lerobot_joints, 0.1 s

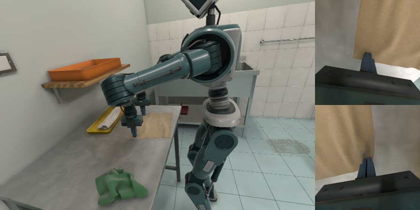R joints 71 26 -101 87 73 -69 -31, 455 -96 834, 2 2 -100, 99 12 2, 2. L joints 79 34 -115 98 75 -61 -13, 420 149 834, 1 0 -100, -99 -12 -1, 0. Torso joints 472. Base. Camera 66 767 1330, 28 -86 -42, -96 -26 -10
{"right_j1.pos": 71.1, "right_j2.pos": 25.9, "right_j3.pos": -101.5, "right_j4.pos": 87.0, "right_j5.pos": 72.5, "right_j6.pos": -68.8, "right_j7.pos": -30.7, "right_grip.pos": 2, "left_j1.pos": 79.4, "left_j2.pos": 34.0, "left_j3.pos": -114.8, "left_j4.pos": 98.2, "left_j5.pos": 74.8, "left_j6.pos": -61.3, "left_j7.pos": -12.7, "left_grip.pos": 0, "t1.pos": 471.5, "forward.pos": 0.0, "left.pos": 0.0, "turn_left.pos": 0.0}

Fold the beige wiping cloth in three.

{"right_j1.pos": 70.8, "right_j2.pos": 25.9, "right_j3.pos": -101.6, "right_j4.pos": 86.8, "right_j5.pos": 72.6, "right_j6.pos": -68.7, "right_j7.pos": -31.0, "right_grip.pos": 1, "left_j1.pos": 79.2, "left_j2.pos": 34.0, "left_j3.pos": -114.9, "left_j4.pos": 98.0, "left_j5.pos": 74.7, "left_j6.pos": -61.1, "left_j7.pos": -12.7, "left_grip.pos": 3, "t1.pos": 471.1, "forward.pos": 0.0, "left.pos": 0.0, "turn_left.pos": 0.0}
